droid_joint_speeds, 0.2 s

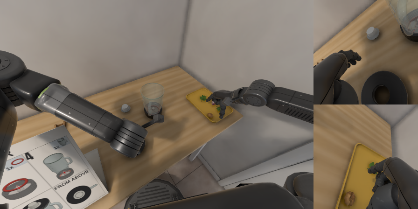R joints 61 88 -74 121 63 -46 33, 401 -372 69, 0 0 -100, 99 17 0, 69, tips 15 -10 124, 15 105 124, 6 44 74, -10 41 67, -21 39 61. L joints 101 14 -112 135 63 -100 147, 308 58 80, 0 0 -100, -91 -42 0, 96, tips 15 28 113, 21 -122 114, 4 -122 115, -13 -122 111, -28 -117 92. Torso joints 354. Base. Head -10 49. Camera 71 -16 543, 64 -11 -76, -17 -99 0

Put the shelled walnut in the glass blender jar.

[-0.06, 0.00, -0.04, -0.20, 0.52, 0.30, -0.94, 0.48, 0.000, 0.041, -0.007, 0.000, -0.050, 0.003, 0.000, 0.000, 0.000, 0.000, 0.000, 0.000, 0.000, 0.000, 0.000, 0.00, 0.00, 0.00, 0.00, 0.00, 0.00, 0.00, 0.01, 0.000, 0.000, 0.000, 0.000, 0.000, 0.000, 0.000, 0.000, 0.000, 0.000, 0.000, 0.000, 0.000, 0.000, 0.000, 0.000, 0.000, 0.000, 0.00, 0.00, 0.00]
